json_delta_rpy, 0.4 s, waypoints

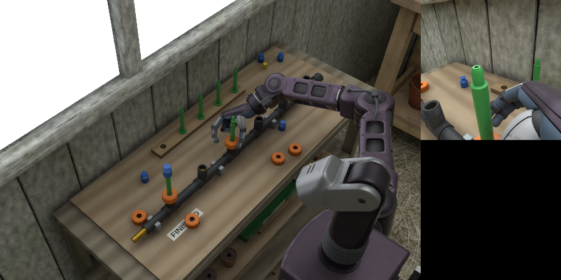R 504 -254 973, -26 66 -71, 93 36 -1, 50, tips 10 2 104, 20 65 105, 6 65 105, -8 33 56, -18 33 50. Base. Camera -64 437 1960, 45 -50 -74, -74 -67 1

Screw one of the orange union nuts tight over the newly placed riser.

{"arm": {"position": {"x": -30.3, "y": -12.0, "z": -0.9}, "rotation": {"roll": 0.2, "pitch": 0.0, "yaw": -0.3}, "grip": 0.40, "thumb": {"thumb_x": 4.8, "thumb_y": 16.9, "thumb_z": -0.2}, "index": {"index_x": 0.1, "index_y": 0.1, "index_z": 0.0}, "middle": {"middle_x": 0.0, "middle_y": 0.2, "middle_z": 0.0}, "ring": {"ring_x": 0.1, "ring_y": 0.4, "ring_z": -0.3}, "little": {"little_x": 0.1, "little_y": 0.2, "little_z": -0.2}}, "base": {"forward": 0.5, "left": 0.2, "turn_left": 0.1}}
